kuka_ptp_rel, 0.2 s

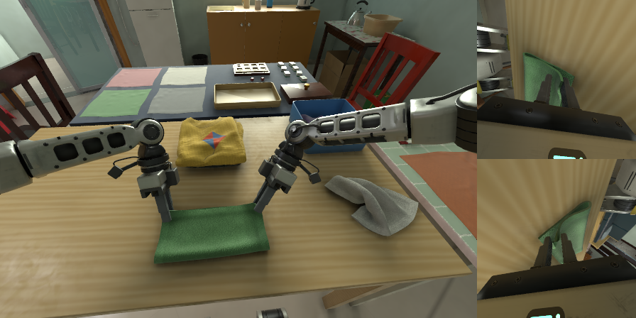R joints 87 36 -119 87 -41 60 126, 376 -87 791, -44 53 -73, -85 2 53, 19. L joints 73 34 -92 84 105 -93 -40, 375 146 789, -53 -9 -84, 85 -2 -53, 20. Torso joints 358. Base. Head -6 46. Camera 120 -8 1233, 69 -7 -72, -10 -99 0

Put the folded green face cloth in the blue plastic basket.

R: PTP_REL {A1 0.27, A2 0.26, A3 0.09, A4 -0.16, A5 0.14, A6 0.54, A7 -0.16}
L: PTP_REL {A1 0.26, A2 -0.03, A3 0.16, A4 -0.29, A5 0.16, A6 -0.38, A7 -0.17}
